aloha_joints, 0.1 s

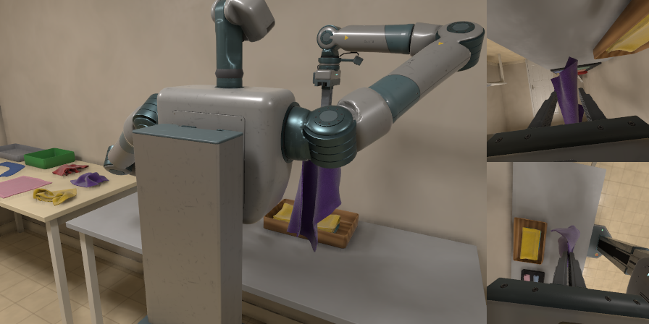R joints 122 35 -91 119 -59 92 -5, 448 -126 1338, -1 0 -100, -100 0 1, 4. L joints 35 57 -68 106 -35 40 -101, 461 106 999, 0 -98 -21, 100 0 0, 55. Torso joints 859. Base. Camera -666 -417 1532, 85 45 -28, 47 -88 1
[0.614, 0.989, -1.194, 1.858, -0.607, 0.694, -1.763, 0.43, 2.124, 0.613, -1.591, 2.082, -1.027, 1.608, -0.094, 0.03, 0.859, 0.000, 0.000, 0.000]

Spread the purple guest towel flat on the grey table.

[0.614, 0.989, -1.194, 1.858, -0.607, 0.693, -1.763, 0.43, 2.124, 0.613, -1.590, 2.082, -1.027, 1.608, -0.095, 0.03, 0.859, 0.000, 0.000, 0.000]
